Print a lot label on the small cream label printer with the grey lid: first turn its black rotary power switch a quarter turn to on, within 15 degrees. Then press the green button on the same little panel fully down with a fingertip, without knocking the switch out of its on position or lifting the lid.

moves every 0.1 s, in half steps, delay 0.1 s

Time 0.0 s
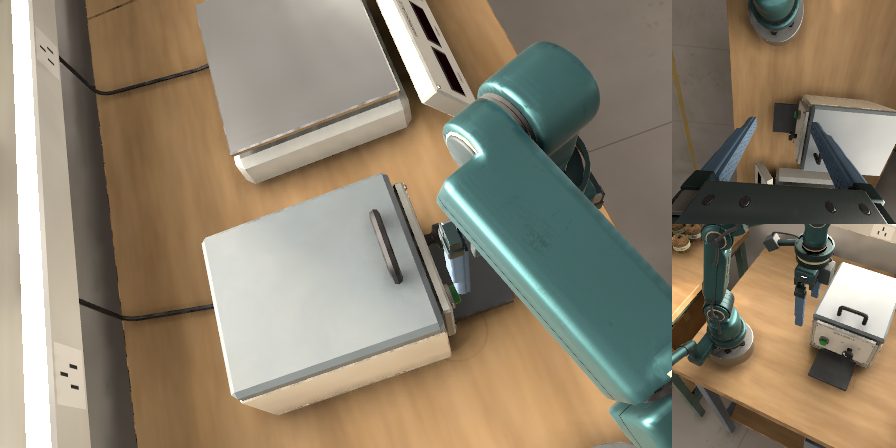C563 R508624293500600500404500471080

hold
R499504501499500504500
R497512506499502510500
R495524512495502520500
R491536519491502530500
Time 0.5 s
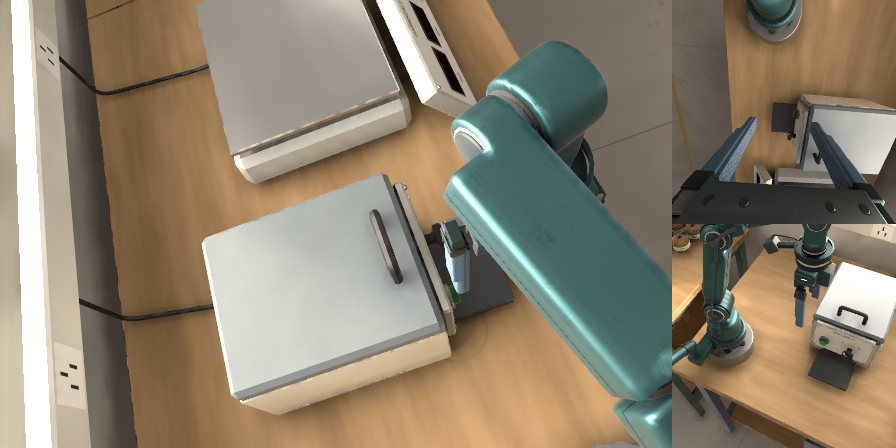C563 R507625293496600500404497472080

R487544523489502539500
R487546526491504543495
R486548528489504544500
R486548528489506544495
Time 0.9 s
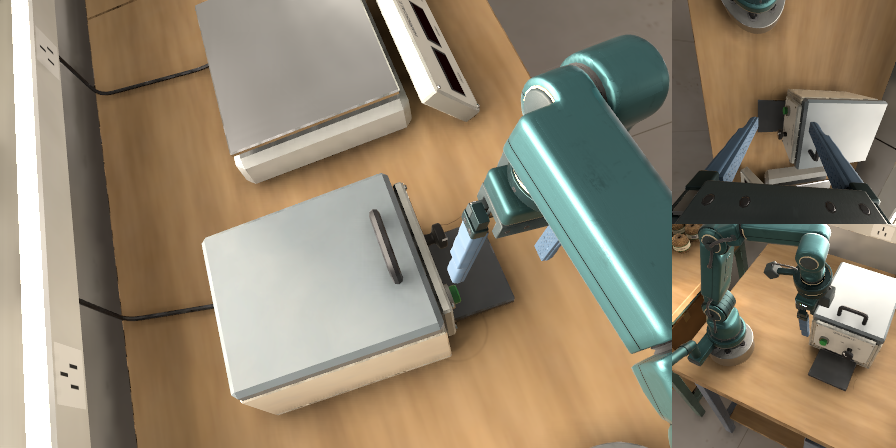C563 R505633298472596493408471475075

R486546528489504544500
R488546527489504544495
R488544527491504543500
R488544527491506543496
